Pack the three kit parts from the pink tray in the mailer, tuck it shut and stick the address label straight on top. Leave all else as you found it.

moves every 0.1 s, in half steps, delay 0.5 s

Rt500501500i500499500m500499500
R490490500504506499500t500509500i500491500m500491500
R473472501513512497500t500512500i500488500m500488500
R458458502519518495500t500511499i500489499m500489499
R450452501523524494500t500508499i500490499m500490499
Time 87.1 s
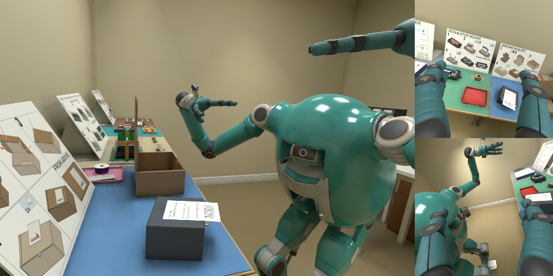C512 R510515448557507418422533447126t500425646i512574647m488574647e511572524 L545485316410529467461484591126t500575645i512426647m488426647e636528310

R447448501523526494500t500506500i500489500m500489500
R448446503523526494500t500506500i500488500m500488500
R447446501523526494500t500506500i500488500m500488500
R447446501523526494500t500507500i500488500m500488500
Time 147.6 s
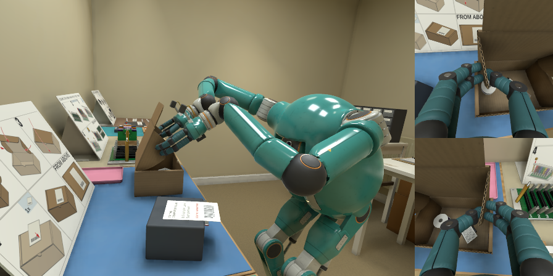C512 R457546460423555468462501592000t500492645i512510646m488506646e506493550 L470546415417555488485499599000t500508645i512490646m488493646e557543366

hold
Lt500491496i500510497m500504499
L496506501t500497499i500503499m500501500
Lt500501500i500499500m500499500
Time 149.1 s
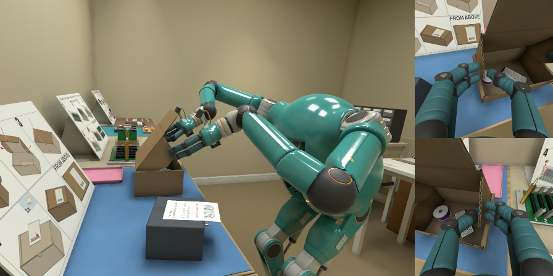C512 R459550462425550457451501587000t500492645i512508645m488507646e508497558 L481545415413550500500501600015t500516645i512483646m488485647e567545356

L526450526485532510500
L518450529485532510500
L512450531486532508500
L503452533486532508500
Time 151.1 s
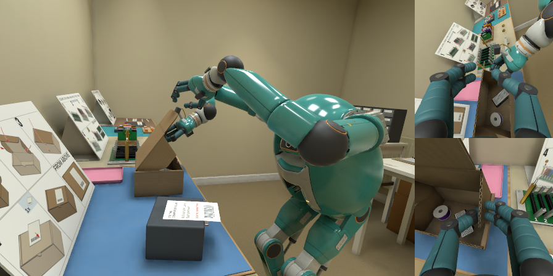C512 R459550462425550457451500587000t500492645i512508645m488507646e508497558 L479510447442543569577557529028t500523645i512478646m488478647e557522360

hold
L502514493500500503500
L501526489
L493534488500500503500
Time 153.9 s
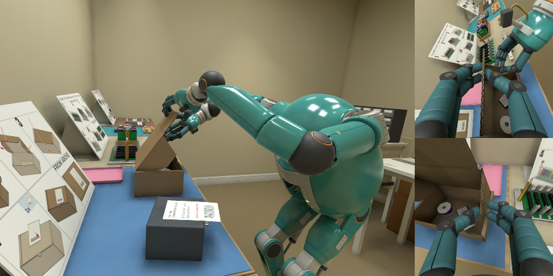C512 R465546465425551457450500587011t500485646i512514646m488513647e510496561 L471521446445544571576562521000t500507645i512491646m488493647e556528363

R471414482497490480500
R454426475497492480500
R441446468497492480500
R435472463496492482500e471486451
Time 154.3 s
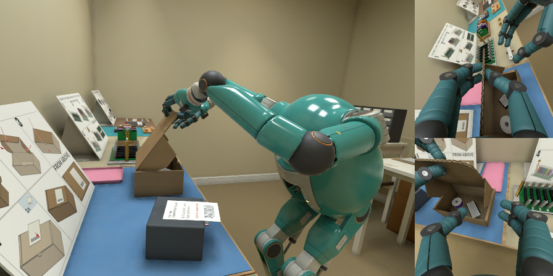C512 R475531471433558453447507584063t500459646i512540647m488538647e520490571 L471521446445544571576562521000t500507645i512491646m488493647e556529363

R430502456496492482500e465494443
R429526452498492481500e459506436
R430548448497492480500e454522432
R438562445495490478500e454530429
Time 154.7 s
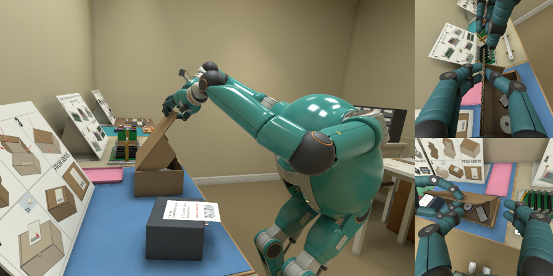C512 R468513467446565447443518580071t500455646i512543647m488544647e521485570 L471521446445544571576562521000t500507645i512491646m488493647e556529363

R445572444495490478500
R452578443495492481500
R461582444495492481500
R466584448495490478500
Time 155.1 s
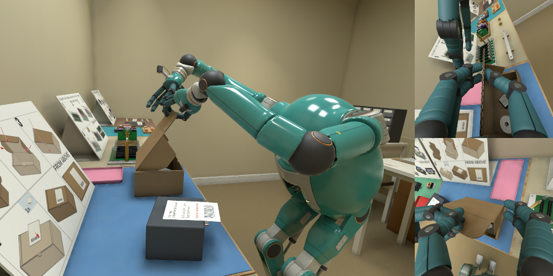C512 R456514458458570443441527576071t500455646i512543647m488544647e513484557 L471521446445544571576562521000t500507645i512491646m488493647e556529363

R474588452495490478500
R483586460495492481500
R491554476498496488500
hold
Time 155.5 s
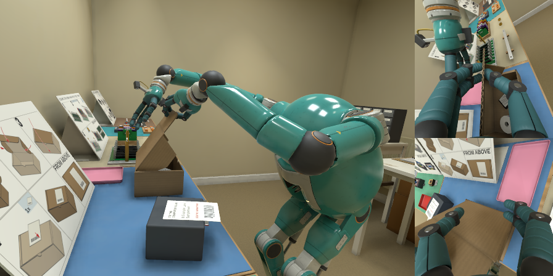C512 R443531444477574437441541570071t500455646i512543647m488544647e503492541 L471521446445544571576562521000t500507645i512491646m488493647e556528363

R500498500
hold
hold
hold
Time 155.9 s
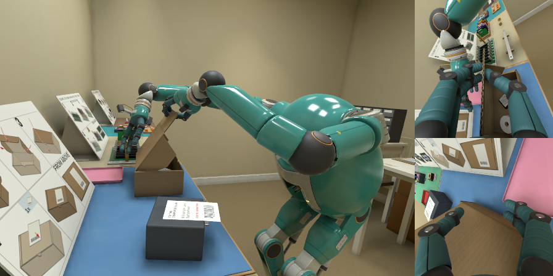C512 R439549434493574434444552564071t500455646i512543647m488544647e498507525 L471521446445544571576562521000t500507645i512491646m488493647e556528363

hold
R497498500
hold
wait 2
R506522498499498496500
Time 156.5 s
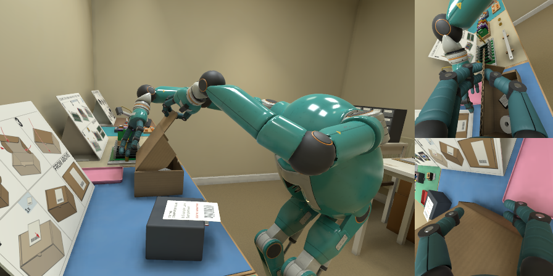C512 R438550434493575434444552564071t500455646i512543647m488544647e498508523 L471521446445544571576562521000t500507645i512491646m488493647e556528363

R512544498498496494500 L500502500
R517544502498498494500 L501504502497500512500
R519528505 L504508502494500525500
R515514503 L507510502491500530500
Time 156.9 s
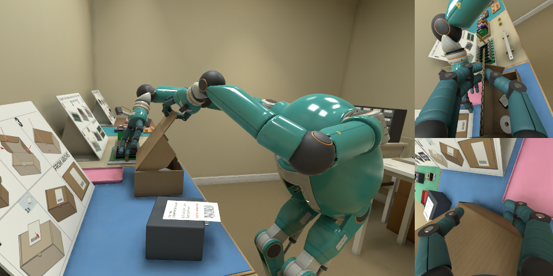C512 R438550434493575434444552565071t500455646i512543647m488544647e498508522 L471521446445544571576562521000t500507645i512491646m488493647e556528363

L507510502491500533500
L507512502490500536500
L510514503490500536500t500487494i500513495
Rt500500499 L510516503489500534500
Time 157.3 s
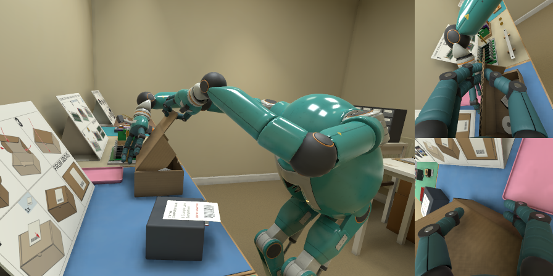C512 R441557434497574433445555563071t500455646i512543647m488544647e497512523 L471521446442541570572567520000t500507645i512491646m488493647e556529362

L507516502491500533500
L504518502492500535500t500488494i500515493m500511495
L504522502490500536500
L503526500489500534500
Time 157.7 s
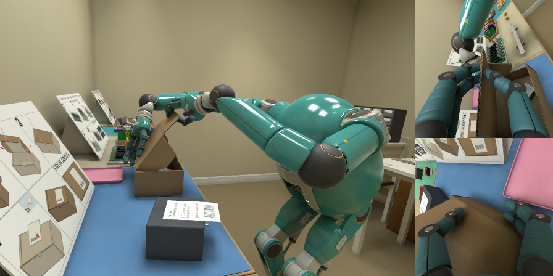C512 R442558434497574433445555563071t500455646i512543647m488544647e497512526 L472522446433531568553584515000t500506645i512489646m488493646e560534359

L500528500489500534500i500518492
L497534500489500534500
L497542500489500534500
Rt500500501 L493546498489498534500
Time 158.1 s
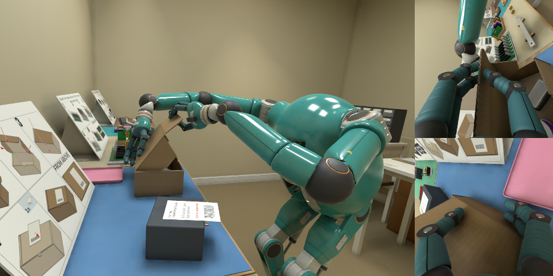C512 R442558434497574433445555563071t500455645i512543647m488544647e497512525 L474524447428519566533594510000t500506645i512488647m488494646e564541357

L490544497489498534500t500489495i500515494
L486540496489498532500i500513494m500514494
Rt500499500i500501499m500500499 L486536496493498526500t500491496i500509496m500511495
Ri500501500 L493530498498496504500t500497498i500502499m500505498
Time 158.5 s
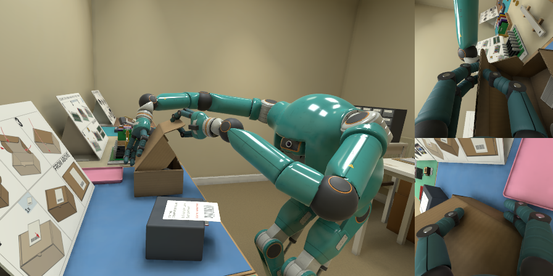C512 R442558434497574433445555563072t500455645i512543647m488545647e497513525 L475529447425502566505600502000t500506644i512488646m488493647e568550357

R500502500501498502500t500498500i500501500 L501522502505494481500t500500499i500498501m500501500
R500502500 L505516503509492467500t500502499i500496500m500501499
Rt500496500i500503500m500503500 L505516503510492464500t500500499i500498500m500503499
R502502499 L505514503509490463500t500501500i500497500m500504499
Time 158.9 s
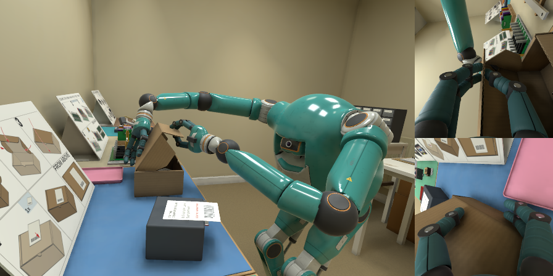C512 R442558434497574433445555563071t500455646i512543647m488544647e497512525 L474536447425490566483598495000t500506645i512492646m488491647e572560360

R502502499501498502500t500496500i500502500m500502501 L505512503509488463500t500507500i500493500m500500498
R502500499 L504512502509488463500t500511500i500492500m500499497
R502500499500496503500 L504514502506488462500t500511500i500495501
R503500498500496503500t500497499 L503512500506486462500t500506501m500505497
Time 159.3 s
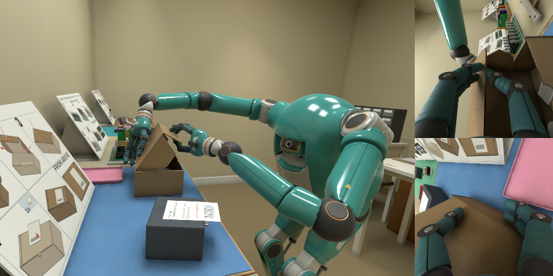C512 R442558434497574433444554563073t500454646i512545647m488544646e497512525 L475541447422496562493600498004t500508645i512490646m488484649e574566363

R504500499500496503500t500495499i500502500m500502500 L502510499506486462500t500501501m500508497e473494521
R504500499501494504500t500494499 L502514499506488462500m500509497
R504500499501494507500t500494500i500503500m500503500e500490503 L503518500506488462500m500509498
R507500499499492508500t500495500 L502522499504488463500t500499500m500508498
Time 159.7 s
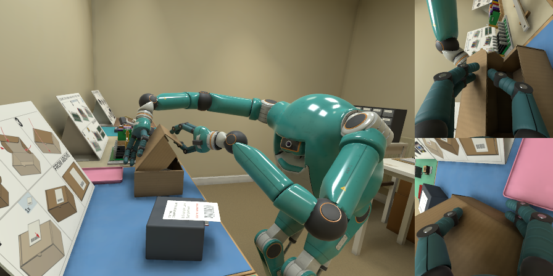C512 R442558434497574433443554562077t500452646i512547647m488547647e497512525 L476543448418513556519598505020t500517645i512483646m488476648e572568366

R508502501500488510500t500495500i500503500m500503500 L500528500504492469500m500506499
R508506501502486509500 L501536502503496478500
R508504501500488510500 L502536499m500501501
R506502501501492507500t500499500 L502526499m500498502
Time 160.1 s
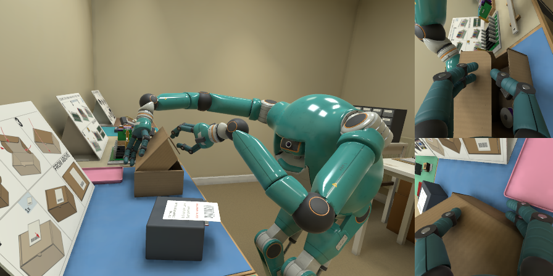C512 R443558434497574433440552561081t500450645i512548647m488548647e497513526 L478545448419530550540591510023t500520646i512482647m488479646e567566370

R501502502501496504500 L499512498m500496503
Rt500501500 Lm500495503
Lm500494503
Rt500502501 Lm500493503
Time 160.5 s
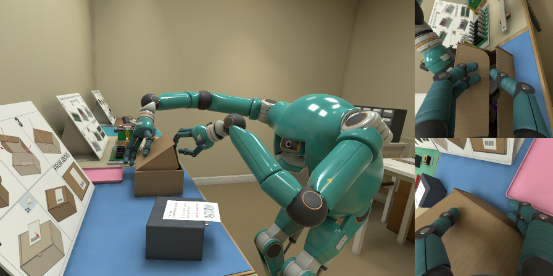C512 R445558434497574433432548556089t500445645i512551647m488551647e497511527 L479552448425546547559579516017t500519646i512482647m488488644e564564373

L496502498502500499500m500493503
Rt500503501 Lm500492502
Rt500503500 Lm500492502
R501504502501498502500t500501500i500503500m500503500 L497502500m500492502
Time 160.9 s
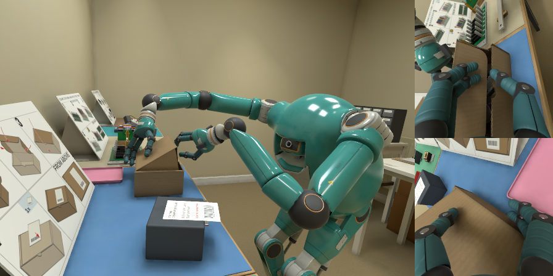C512 R445558434497574433430546554089t500445645i512551647m488551647e497512528 L479554448425547546559579516018t500519646i512482647m488487645e565565372

R506504501502494506500 L501508502m500492502
R511506501503488510500t500498500i500504500m500503500 L505516503
R514508502503484513500 L509518505m500493501
R514510504502482516500t500494500i500504500m500504500 L515512506t500502500i500498500m500491501
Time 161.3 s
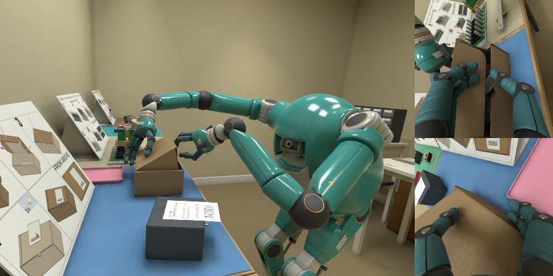C512 R445557434497574433430546554089t500445646i512551647m488551647e497512528 L479554448425547547559579516019t500519646i512482647m488485646e565566372

R508510507502478519500t500491499i500505500m500505500 L526500507
R500508510505474522500i500503500m500503500 L539488507m500491501e507510499
R498506507504472525500t500491499i500505500m500505500 L542488502m500497500
R498504504503472526500t500493499 L539492492497498500500m500504499
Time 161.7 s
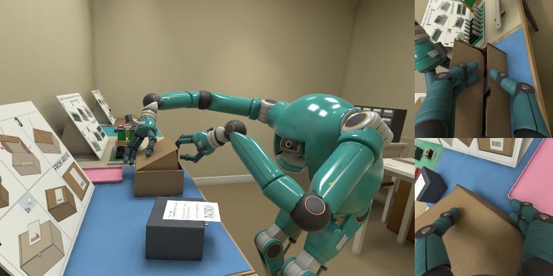C512 R446557434497574433425543551091t500446646i512554647m488554647e497511529 L480557449425547547560579516020t500519646i512482647m488482647e566567372

R500504500503472526500t500494499 L538498464494496499500m500506499
R505502496503470526500t500495499i500503499m500503499 L541500439493496501500
R507504492503470526500 L543502420492494499500e555492441
R508504491501472524500m500502500 L542498408489492499500e560486437
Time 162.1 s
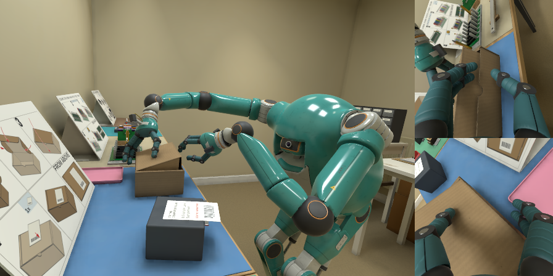C512 R447558435497574433413531538104t500437645i512559647m488558647e498512531 L487557450425547547559579516027t500521646i512480647m488474648e568569372

R507506492501476524500t500500501 L535494403487492500500e561476436
R506506495502478522500t500507502i500495500m500495500 L528490404487492500500e563470437
R503486500500486513500t500509502i500494500m500495500 L521492401489492499500e566466442
R498464507t500508501i500494500m500495500 L517496399489492499500e570466447
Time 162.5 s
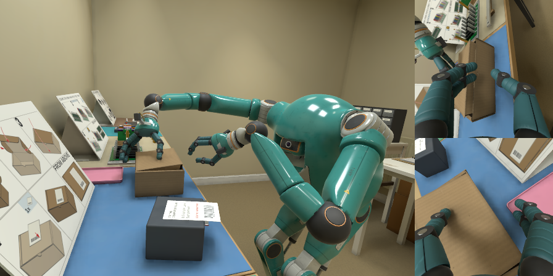C512 R447557434497574433403514519116t500430644i512563647m488563647e497513530 L496556441424549542559580514024t500521646i512480647m488479647e574569365

R493446513t500505500i500494500m500495500 L519502398487492500500e575468453
R494444518i500494500m500495500 L519506398487492500500e580468459
R496464514t500502500i500494500m500495500 L522508399487492500500e582468465
Rt500504500i500494500m500495500 L523510400487492500500
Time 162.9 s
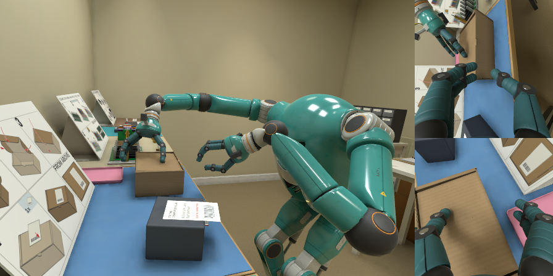C512 R449558433497574433400500504116t500430644i512563646m488563647e497514530 L503555422422552534558581511024t500521646i512480647m488480647e587565352

Rt500505500i500494500m500495500 L523512400489490499500
Rt500505500i500494500m500495500 L523512400490490500500
Rt500505500i500494500m500495500 L523514400488492502500e573476493
Rt500505500i500494500m500495500 L522514403488492502500e567480498
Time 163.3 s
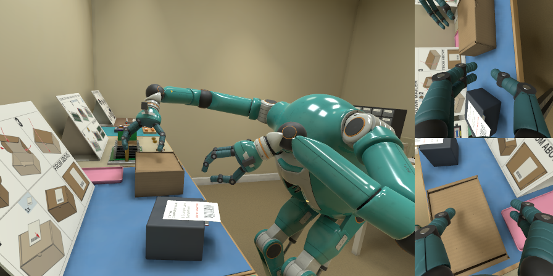C512 R448548435497574433400498502100t500439645i512555646m488556647e498510532 L507555400420555525558581507024t500521646i512480647m488480647e604557341

Rt500505500i500494500m500495500 L518512419492494499500e550484499
Rt500505500i500495500m500495500 L511508440494496499500
Rt500505500i500495500m500495500 L505504465
Rt500505500i500495500m500495500 L502502486
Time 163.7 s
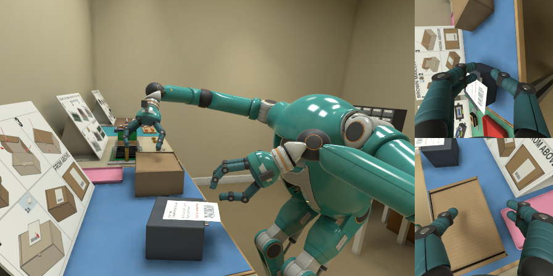C512 R448547436497574433400498502087t500444645i512547646m488550646e498509532 L513558375419557514557582504024t500521646i512480647m488480647e622550336

Rt500504500i500495500m500495500
Rt500504500i500495500m500495500
Rt500505500i500495500m500495500
Rt500505500i500495500m500495500 L500500500
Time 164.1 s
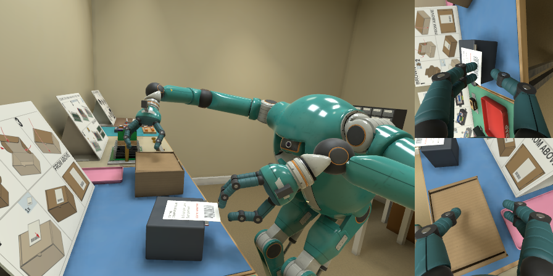C512 R448547436497574433400498502075t500450645i512541646m488544646e498509532 L516560359418557508557582501024t500521646i512480647m488480647e633546336

Rt500505500i500495500m500495500
Rt500505500i500496500m500495500
Rt500505500i500496500m500495500
Rt500505500i500496500m500495500
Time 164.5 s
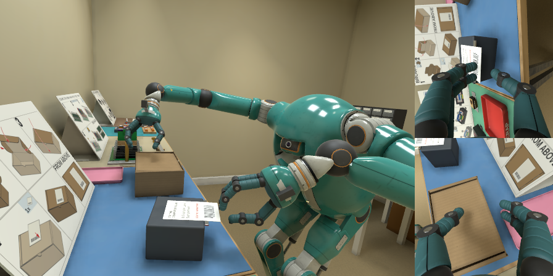C512 R448547436497574433400498502064t500455645i512535646m488538646e498509532 L516560358418557507557582501024t500521646i512480647m488480647e634546336

Rt500505500i500496500m500495500
Rt500505500i500496500m500495500
Rt500505500i500496500m500495500
Rt500505500i500496500m500495500
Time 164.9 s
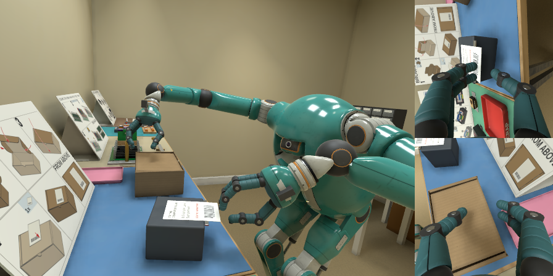C512 R448547436497574433400498502054t500461645i512530646m488533647e498509532 L516560358418557507557582501024t500521646i512480647m488480647e634546336

Rt500505500i500496500m500495500
Rt500505500i500496500m500495500
Rt500505500i500496500m500495500
Rt500505500i500496500m500495500
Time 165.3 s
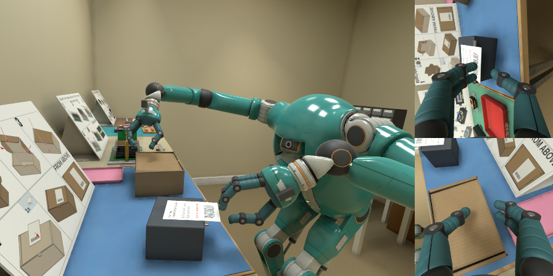C512 R448547436497574433400498502043t500467645i512526646m488528647e498509532 L516560358418557507557582501024t500521646i512480647m488480647e634546336

Rt500505500i500496500m500495500
Rt500505500i500496500m500495500
Rt500505500i500496500m500495500
Rt500505500i500496500m500495500
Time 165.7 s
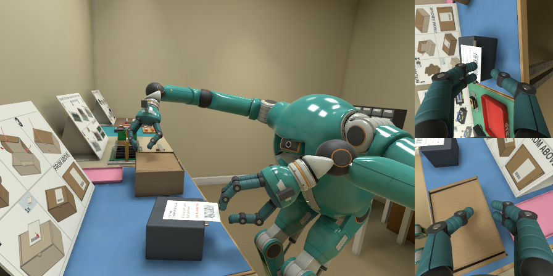C512 R448547436497574433400498502030t500473645i512520646m488521647e498509532 L516560358418557507557582501024t500521646i512480647m488480647e634546336

Rt500505500i500496500m500495500 L496500501
Rt500505500i500496500m500495500 L484502505
Rt500505500i500496500m500495500 L472504510t500494500i500505500m500505500
Rt500505500i500496500m500495500 L467502506
